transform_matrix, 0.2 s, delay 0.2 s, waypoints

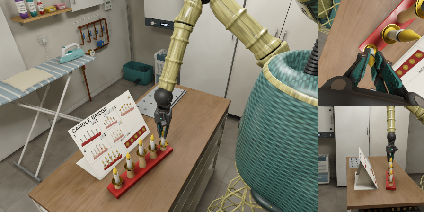R 554 -4 152, 0 0 -100, 96 27 0, 15. Base. Camera 142 716 947, 42 -69 -60, -86 -51 -1
matrix: -0.269 0.963 0.001 0.554 0.963 0.269 0.003 -0.004 0.003 0.001 -1.000 0.152; gripper: 0.015
base: 0.000 0.000 0.000

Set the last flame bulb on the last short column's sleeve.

matrix: -0.261 0.965 0.001 0.554 0.965 0.261 0.002 -0.004 0.001 0.002 -1.000 0.150; gripper: 0.028
base: 0.000 0.000 -0.001
